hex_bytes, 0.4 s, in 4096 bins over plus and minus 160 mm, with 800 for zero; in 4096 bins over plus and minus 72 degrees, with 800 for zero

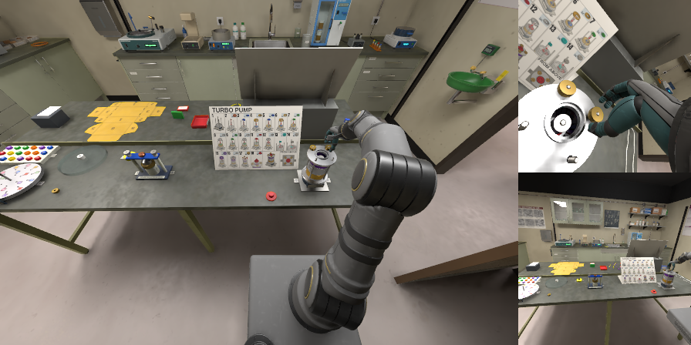R 297 483 557, 0 100 5, 0 -5 100, 40, tips 13 13 104, 20 66 106, 5 65 105. Base. Head 0 50. Camera 687, 0 77 64, 100 0 0

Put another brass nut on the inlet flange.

B1A7396EC7FF80478D811800800800800800800800800800800800800800800
